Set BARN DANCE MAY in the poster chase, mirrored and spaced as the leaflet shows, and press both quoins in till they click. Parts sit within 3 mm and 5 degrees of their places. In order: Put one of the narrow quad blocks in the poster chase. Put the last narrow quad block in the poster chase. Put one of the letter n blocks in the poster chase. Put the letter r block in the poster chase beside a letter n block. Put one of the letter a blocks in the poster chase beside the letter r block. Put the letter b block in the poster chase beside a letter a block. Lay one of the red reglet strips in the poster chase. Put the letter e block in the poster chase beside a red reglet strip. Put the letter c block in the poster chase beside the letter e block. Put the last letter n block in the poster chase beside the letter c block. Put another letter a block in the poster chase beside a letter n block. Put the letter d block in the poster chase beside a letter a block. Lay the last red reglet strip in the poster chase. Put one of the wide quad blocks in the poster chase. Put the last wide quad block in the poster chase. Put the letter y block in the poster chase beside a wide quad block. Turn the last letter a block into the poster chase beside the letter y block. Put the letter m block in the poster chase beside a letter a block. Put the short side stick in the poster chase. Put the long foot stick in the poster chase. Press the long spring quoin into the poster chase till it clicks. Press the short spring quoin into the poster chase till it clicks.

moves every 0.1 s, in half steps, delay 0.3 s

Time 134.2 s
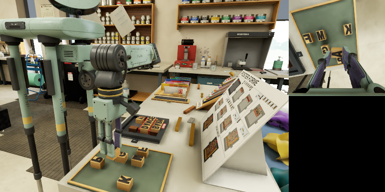C517 R480570364501600499445500416033e506514451

R524502625504566501500e530534614
R524502625503566500500
R525500623503566500500
R526502626502568501500
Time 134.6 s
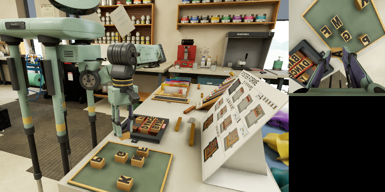C517 R485570389500600499414499450033e514516475

R524504622503564502500e486522626
R520508607503558500500e477512612
R516512586503548500500e474506593
R510520557502532501500e477502565
